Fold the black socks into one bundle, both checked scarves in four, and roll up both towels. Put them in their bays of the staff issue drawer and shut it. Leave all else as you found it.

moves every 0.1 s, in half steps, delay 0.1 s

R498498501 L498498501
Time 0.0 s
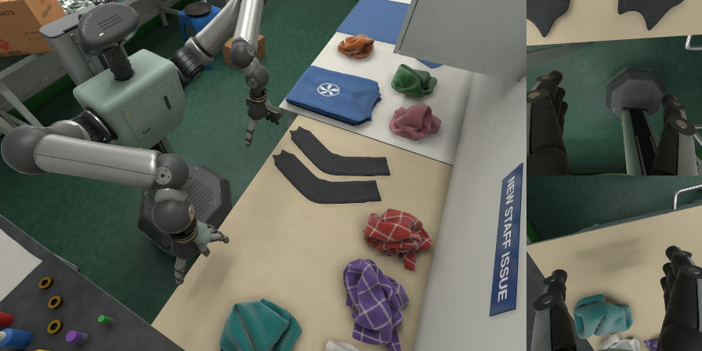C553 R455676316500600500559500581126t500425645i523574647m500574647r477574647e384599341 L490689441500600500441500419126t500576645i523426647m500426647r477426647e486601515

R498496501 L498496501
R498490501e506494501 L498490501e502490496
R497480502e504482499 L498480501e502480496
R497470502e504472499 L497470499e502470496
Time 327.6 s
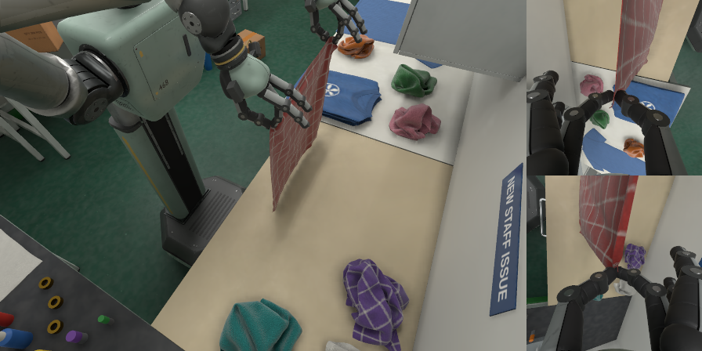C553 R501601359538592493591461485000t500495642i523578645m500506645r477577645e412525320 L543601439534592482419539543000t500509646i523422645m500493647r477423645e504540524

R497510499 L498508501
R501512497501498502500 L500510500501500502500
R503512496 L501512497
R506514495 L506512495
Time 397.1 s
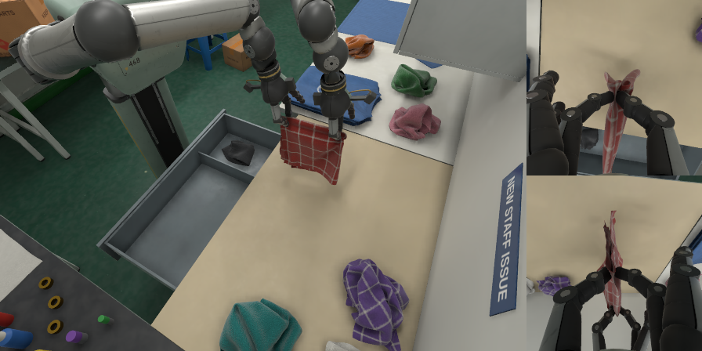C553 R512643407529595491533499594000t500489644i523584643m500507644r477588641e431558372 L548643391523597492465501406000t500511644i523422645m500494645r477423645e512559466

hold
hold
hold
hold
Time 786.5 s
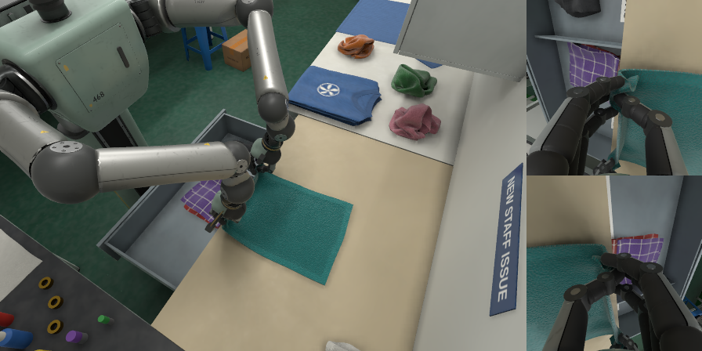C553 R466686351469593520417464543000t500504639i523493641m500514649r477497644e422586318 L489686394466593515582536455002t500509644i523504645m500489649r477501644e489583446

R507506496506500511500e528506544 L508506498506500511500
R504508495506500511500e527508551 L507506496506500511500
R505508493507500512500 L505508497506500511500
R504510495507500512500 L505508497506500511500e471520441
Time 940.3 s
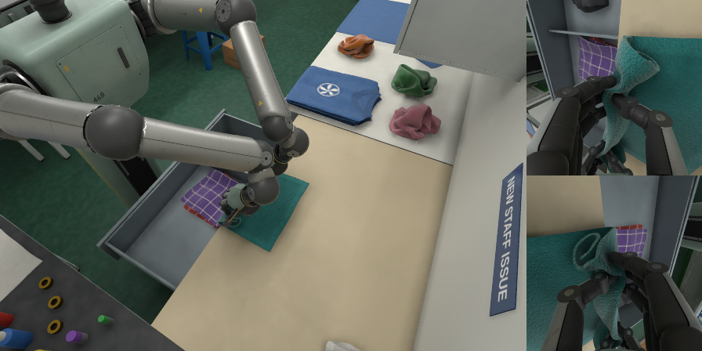C553 R471686358455585527424447538002t500495642i523501644m500515649r477505646e433586340 L490686388456587521576549458003t500506641i523494644m500485648r477491646e480578427

R499508498496502497500 L505506502e502522495
R503508496498500496500 L507506501501500497500
R503508494498500496500 L509506500500500496500
R503506494 L509506500
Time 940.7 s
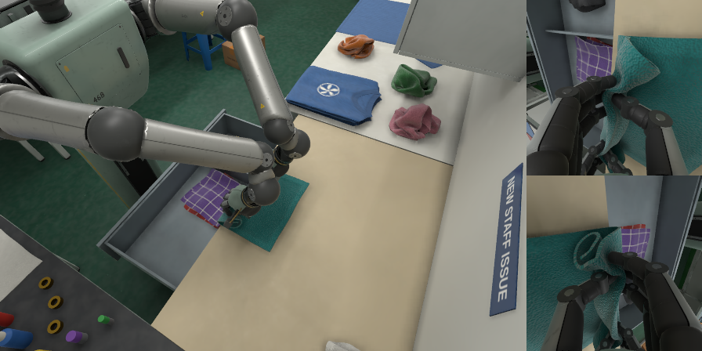C553 R472688358456586527424449539002t500495642i523501644m500515649r477505646e433587340 L492688387456588520577548457003t500506641i523494644m500485648r477491646e480581427

R506506494496500497500 L509506500e499522489
R506508494496500497500e503502510 L509506500498498496500e497526490
R504508495498500496500 L509506500e503522496
R502506495498500496500 L507506501500500496500e502516495
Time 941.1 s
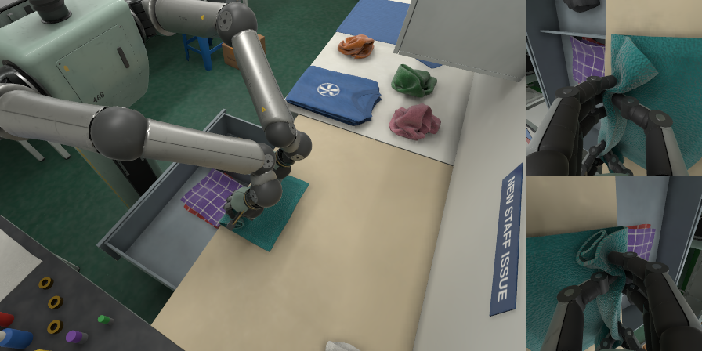C553 R474689357458587526423451540002t500495642i523501644m500515649r477505646e434587341 L494689386458589519577546457003t500506641i523494644m500485648r477491646e480583426

R502506495496502497500 L505506502499500494500e498514496
R503506494496502497500 L505506502499500494500e504514500
R504508495498500496500 L508506502497498495500e501514502
R503510496498500496500t500516491 L506506503e502516499
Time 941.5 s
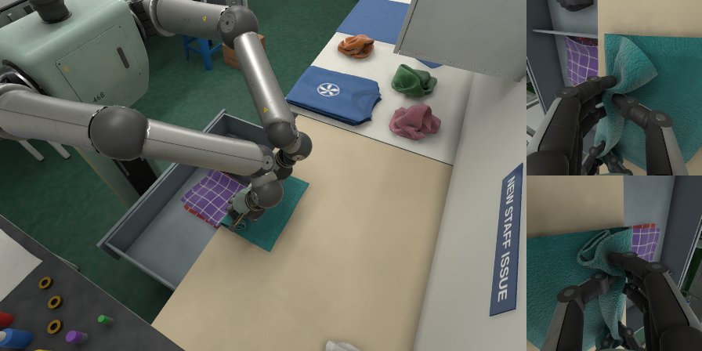C553 R476690356460588525422453541002t500495642i523501644m500515649r477505646e434588341 L495690385461590518579543456003t500506642i523494644m500485648r477491646e481585427

R504508495 L507504501499500494500e501514497
R503508494496500497500 L505506502499500494500e499512498
Le499512498
hold
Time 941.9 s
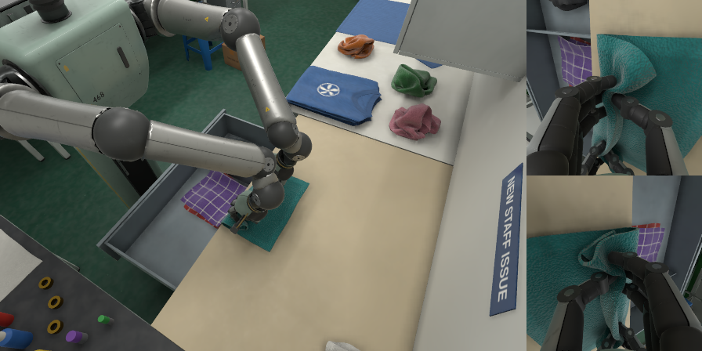C553 R478692355462589524421455541002t500495642i523501644m500515649r477505646e434589341 L497692385463592517580540456003t500505641i523494644m500485648r477491646e482587428

R496500497499502498500
hold
hold
R496488497495500496500 L500488504499500494500
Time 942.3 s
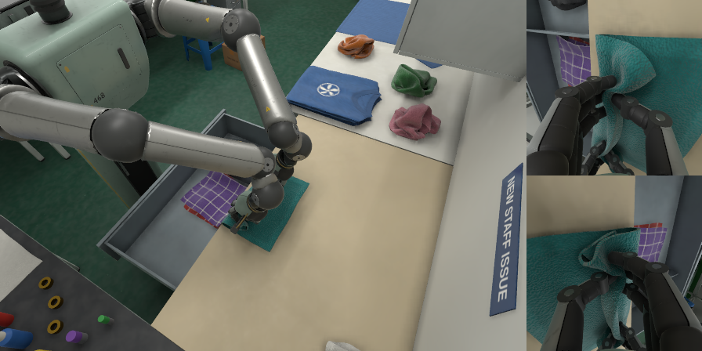C553 R478692355463590524420456541002t500495642i523501644m500515648r477505646e434589340 L497692385464592516580540456003t500505641i523494644m500485648r477491646e482588428

R498472496492500489500e489480467 L500474504494500489500
R497464495492500484500 L497464504493498488500
R497464495492502486500 L497462504493498488500
R501464493492502486500 L497464504493500488500
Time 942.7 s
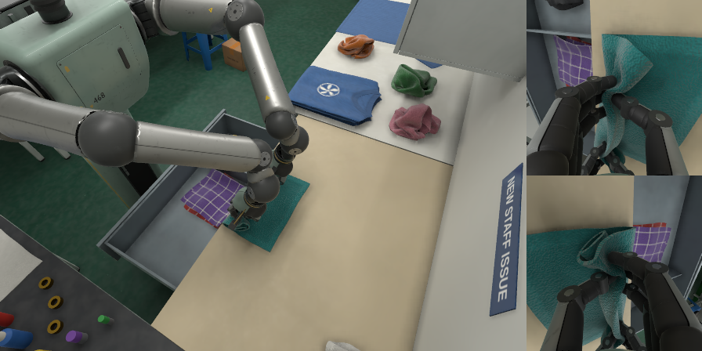C553 R479688355469593520417463543003t500495642i523501644m500515648r477505645e431584334 L497687385469594513582534455003t500505641i523494644m500485648r477491646e484582434

R502464492492500484500 L499464503494500489500
R503462494492500484500 L499464503494498489500
R503462494492502486500 L499462503493498488500
R505462493492502484500 L502462504492500486500
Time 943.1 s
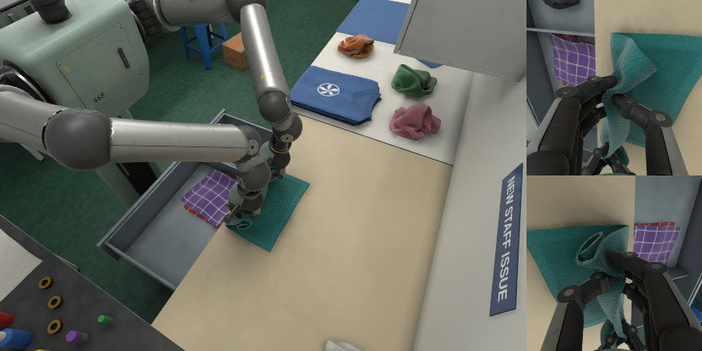C553 R480680354480597515414475545003t500495642i523501644m500515648r477505646e426577327 L497680384476597508585525453003t500505641i523494644m500485647r477492645e486576442

R507460492491502482500 L505462502492500484500
R509460491491502482500 L509460500491498482500
R510460490492502484500t500517490 L511460499492498484500i500507497
R514458488492502484500 L516460496492498484500
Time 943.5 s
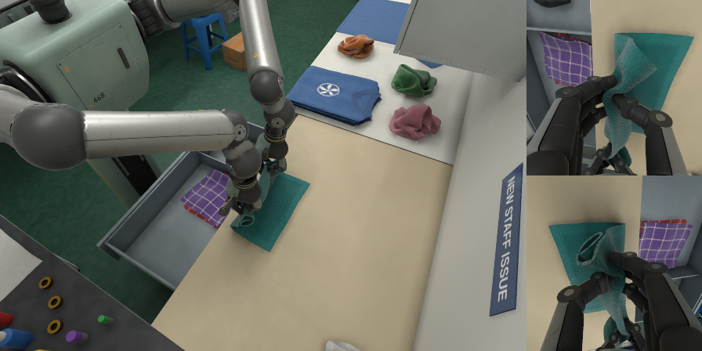C553 R482672352492599510412488547003t500495642i523501644m500515648r477505646e421570322 L498672384487599502587512452003t500506642i523494644m500485647r477492645e487569449

R513458486491502482500 L519460492491498482500
R516458487492502481500 L521458493491498482500
R516460487492502481500 L521458493491498482500
R517460484491502482500 L521460493489498483500r500509496
